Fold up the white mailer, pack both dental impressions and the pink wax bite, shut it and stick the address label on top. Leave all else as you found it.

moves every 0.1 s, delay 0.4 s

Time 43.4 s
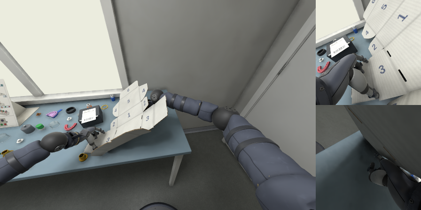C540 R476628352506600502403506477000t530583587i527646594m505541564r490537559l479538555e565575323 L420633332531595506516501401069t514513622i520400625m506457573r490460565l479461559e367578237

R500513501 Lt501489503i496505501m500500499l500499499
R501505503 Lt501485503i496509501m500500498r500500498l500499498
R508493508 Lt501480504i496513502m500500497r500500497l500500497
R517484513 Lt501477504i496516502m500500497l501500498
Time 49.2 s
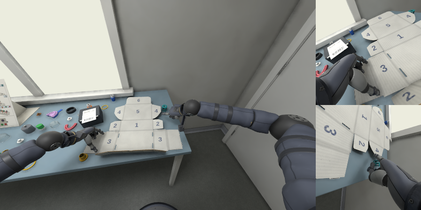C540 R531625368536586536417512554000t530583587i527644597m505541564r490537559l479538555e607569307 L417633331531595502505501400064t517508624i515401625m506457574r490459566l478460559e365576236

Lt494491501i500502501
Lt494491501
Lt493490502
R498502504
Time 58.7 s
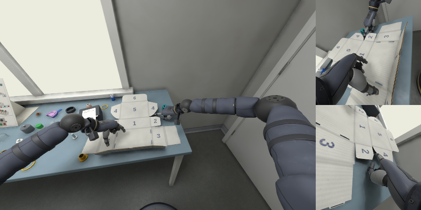C540 R517638375506598520409497541000t530583587i528644596m505541564r490537559l479538555e595557316 L448623331507600495435501424061t515505624i515401625m506457574r490459566l478460559e375586257

L527505498504518503500
L527506498504518504500
L527505498504518503500
L526505498504518503500e515502519
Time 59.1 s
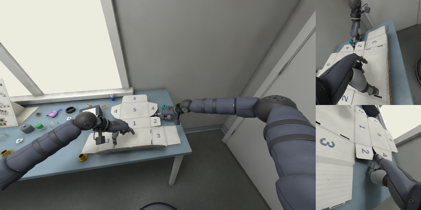C540 R517638375506598520409497541000t530583587i527644597m505541564r490537559l479538555e595557316 L459625330501600500417501444061t515505624i515401625m506457574r490459566l478460559e380590265

L524507498504516503500
L517511499504512502500
L510516499502507501500
L504520499
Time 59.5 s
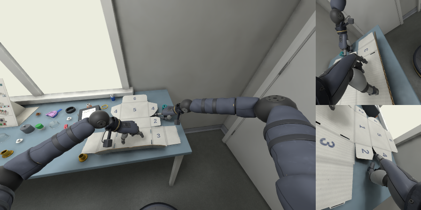C540 R517638375506598520409497541000t530583587i527644597m505541564r490537559l479538555e595557316 L469627330497600505406499465061t515505624i515401625m506457574r490459566l478460559e386592271

L501520500
L499517499
hold
Ri499500499 L498516501i502499500
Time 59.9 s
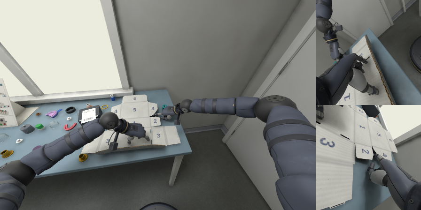C540 R517638375506598520409497541000t530583587i527644597m505541564r490537559l479538555e595557316 L475632330495599510402498480061t515505624i515401625m506457574r490459566l478460559e390594276

Lt502499500i503499500
Lt502498500
Li503499500
R501501502i501500500 L498516500498500503500
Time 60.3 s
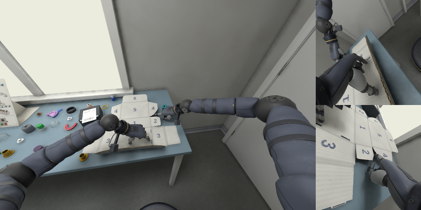C540 R517638376506598520409497541000t530583587i527644597m505541564r490537559l479538555e595558317 L476633330498599512402500480061t514506624i513403625m506457574r490459566l478460559e391595276

R503501502i501498502 Li504499501
Ri501499502 Lt502497501
Ri500500501 Li504499501
Ri500501499
hold
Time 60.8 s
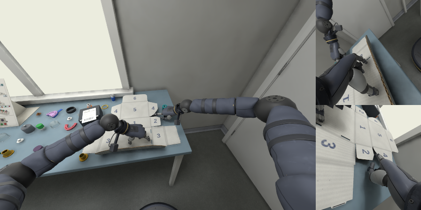C540 R517638376506598520409497541000t530583587i526643597m505541564r490537559l479538555e595558317 L476633331498599512402500480062t515506624i514402625m506457574r490459566l478460559e391595276

R499501504502500499500i500501499 Lt501497501
R494499508507502495500 Li503498499
R490496513511502493500 Li504498499
R489494515511499499500
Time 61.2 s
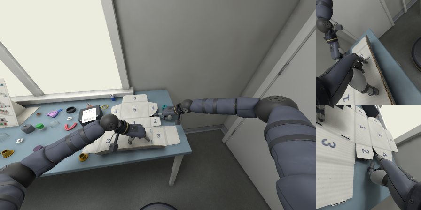C540 R517638376506598520409497541000t530583587i527643598m505541564r490537559l479538555e596558316 L476633331498599512402500480061t515505624i515402626m506457574r490459566l478460559e391595276

R488493514508496506500i497504495
R489494512503493512500i493505493 Lt501496501
R490494510500492513500i491505493e498491501 Li506500501
R492494509499494511500i491507491e498495501
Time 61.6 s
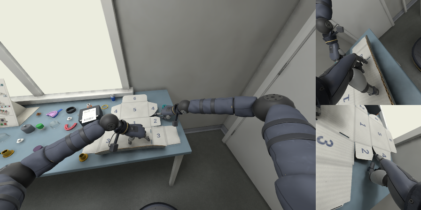C540 R515637379512594531409498542000t530583587i529640600m505541564r490537559l479538555e593558318 L475633331497599512402500480061t515506624i514402625m506457574r490459566l478460559e391595276

R493495508498496509500i491508490e503511498 Lt501494501i507502502
R494497507497496508500i493507491e505525496 Li507504502
R495497506497496507500i498505494e507529493 Lt503492502i505505502
R494496505496495508500i503504496 Li505506502
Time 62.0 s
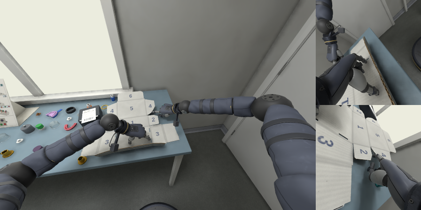C540 R511635382495594535407483531000t530583587i526640600m505541564r490537559l479538555e592557318 L475633331497599512402499479064t515507624i513398624m506457574r490459566l478460559e391595276

R492497504494492510500i507502498 Lt502490502i505506502
R489497503492489512500i510502497 Li505506502
R487497501491488512500i510502496 Lt501489502i505507502
R487495498490486510500i509505493 Lt500488502i505507502
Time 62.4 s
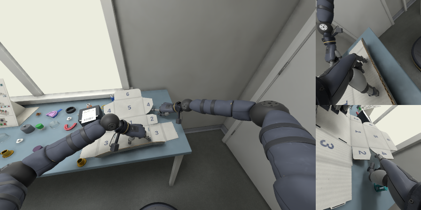C540 R508634383484594530406476525000t530583587i522643597m505541564r490537559l479538555e595568315 L475633331496599512402499479066t515508624i515398625m506457574r490459566l478460559e391595276

R487493496491485508500i504506493 Lt499487502i505507502
R487489493493484505500i498505494 Lt498486502i505508502
R490483488496483500500i491503496 Lt498485502
R492479485499481496500i491504494 Lt497484502
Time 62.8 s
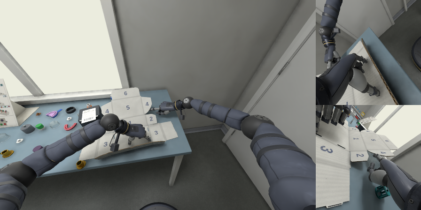C540 R504633383466593515408464515000t530583587i531642598m505541564r490537559l479538555e588581314 L475633331496599512402499479066t517509624i515400625m506457574r490459566l478460559e390595276

R494481485500481494500i492504494e486480511 Li505509503
R493484485501482493500i499504495 Lt497484502i505510503
R494487483502485492500i508503495 Lt497484502i505511503
R493491477502488491500i510503496 Lt496484502
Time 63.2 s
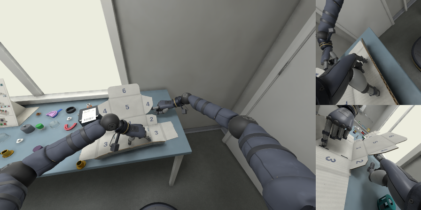C540 R501629379461592500408461500000t530583587i526644596m505541564r490537559l479538555e582581317 L475633331496599511402499479066t517509624i515399625m506457574r490459566l478460559e391595276

R494494471502491489500i510502497 Li504512503
R494497472502494490500i509496504 Li504512502
R496499484502497495500i509492509 Lt497484502i505512502
Rt500500499i508490510 Li505513502
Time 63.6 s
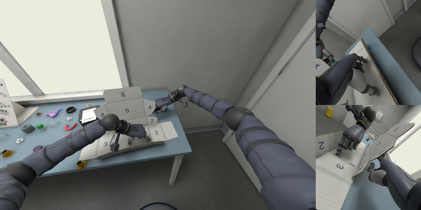C540 R499622372471596493408470476000t530583587i520647592m505541564r490537559l479538555e578573321 L476633331496599511402499479065t516507624i515399625m506457574r490459566l478460559e391595276

R500504499i509493508
Rt501500500i509495506
R501505499t500500501 L497516498498502501500i505513503
R503505498501500499500 L498516498498504501500i505514503
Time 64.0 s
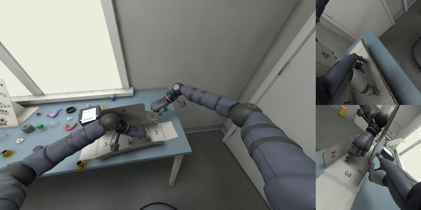C540 R497619362483598494407482468000t530583587i525646593m505541564r490537559l479538555e581569321 L476633331496599512402499479063t514506624i515400625m506457574r490459566l478460559e391595276

R505505496501502499500i509494507 L498516498498505501500i505514503
R506505496501502498500t500500499i509493508e510497497 L499516498498506501500
R507504496501502498500t500500499i508491509e511494497 L498516499498506501500i505514503
R507505496501502499500t500500498i509496504 L498516499498506501500
